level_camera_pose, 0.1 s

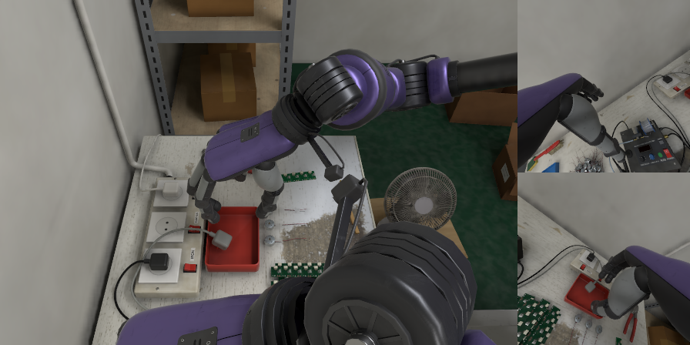R -41 733 537, -3 100 0, -100 -3 0, 74, tips 26 32 218, 41 133 219, 11 132 219, -17 71 115, -37 68 104. L -69 545 135, 0 100 0, 100 0 1, 168, tips 26 19 216, 37 -182 218, 7 -183 219, -22 -184 213, -49 -181 180. Camera 867, 0 75 66, 100 0 0
R490683384497600500400497500074t500500500i500500500m500500500r500500500l500500500 L483636284500600500600500501168t500500500i500500500m500500500r500500500l500500500

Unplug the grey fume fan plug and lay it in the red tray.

R495674384498600500400498500075t500499500i500501500r500500499l501500500
